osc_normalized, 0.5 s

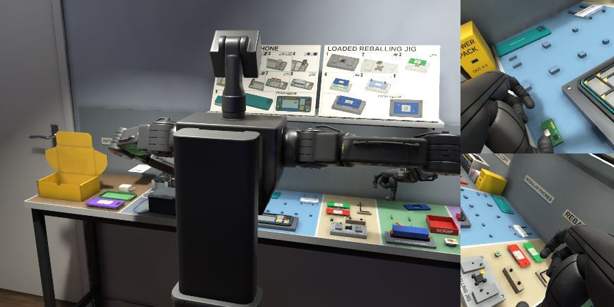R 384 -421 172, 14 30 -94, 81 51 29, 39, tips 13 4 96, 13 75 97, 5 37 62, -8 34 56, -18 33 50. L 432 115 27, -3 -37 -93, -100 9 0, 24, tips 13 -14 90, 13 -65 91, 5 -37 62, -8 -34 56, -17 -33 50. Base. Camera -1007 -287 667, 93 26 -26, 27 -96 0

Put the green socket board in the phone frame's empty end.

[0.001, -0.002, -0.001, 0.000, 0.000, 0.000, 0.03, 0.000, 0.000, 0.000, 0.000, 0.000, 0.000, 0.000, 0.000, 0.000, 0.000, 0.000, 0.000, 0.000, 0.000, 0.000, -0.002, -0.042, -0.133, 0.000, 0.000, 0.000, 0.41, 0.000, 0.000, 0.000, 0.000, 0.000, 0.000, 0.000, 0.000, 0.000, 0.000, 0.000, 0.000, 0.000, 0.000, 0.000, 0.000, 0.000, 0.000]
